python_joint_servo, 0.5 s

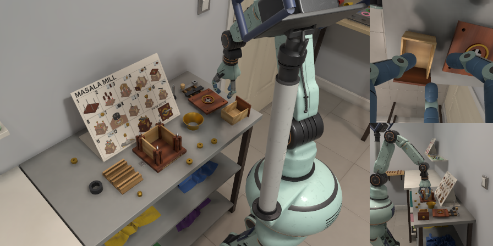R joints 19 12 122 3 40 1, 372 -125 162, 3 0 -100, 92 -39 2, 42, tips 0 -29 147, 25 15 146, -25 14 146. Torso joints 305. Base. Camera -310 814 1049, 51 -52 -68, -70 -71 2
arm.servo_j([0.328, 0.203, 2.131, 0.060, 0.690, 0.024])
arm.gripper.move(0.042)
arm.move_thumb(0.000, -0.029, 0.147)
arm.move_index(0.025, 0.015, 0.146)
arm.move_middle(-0.025, 0.014, 0.146)
torso.move(0.305)
base.move(0.000, 0.000, 0.000)

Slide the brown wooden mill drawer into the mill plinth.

arm.servo_j([0.523, 0.282, 2.088, 0.076, 0.680, 0.613])
arm.move_index(0.025, 0.014, 0.146)
